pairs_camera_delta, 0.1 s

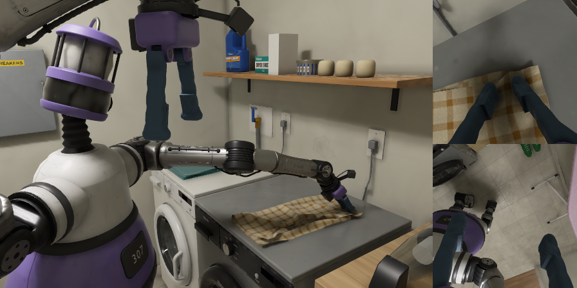R -51 -31 398, 3 96 26, -26 26 -93, 100. L 487 233 1181, 62 68 38, 31 24 -92, 20. Camera 582, -3 -96 -26

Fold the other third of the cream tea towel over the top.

R: position x=+0 y=+0 z=+0 | L: position x=+10 y=+2 z=-17 rotation rx=+0.0 ry=+0.1 rz=-0.1
